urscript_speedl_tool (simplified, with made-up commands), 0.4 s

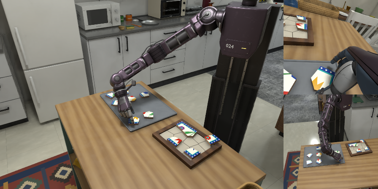R -56 638 880, 39 92 0, 2 0 -100, 46, tips 13 0 104, 13 79 106, 5 37 62, -8 34 55, -18 33 50. Base. Camera 683, -1 50 87, 100 2 0

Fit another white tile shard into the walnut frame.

speedl(in_tool([-0.019, 0.000, 0.043, 0.02, 0.01, 0.01]), a=5)
rq_move(111)
set_thumb([0.000, 0.000, 0.000])
set_index([0.000, 0.000, 0.000])
set_middle([0.000, 0.000, 0.000])
set_ring([0.000, 0.000, 0.000])
set_little([0.000, 0.000, 0.000])
set_base([0.000, 0.000, 0.000])
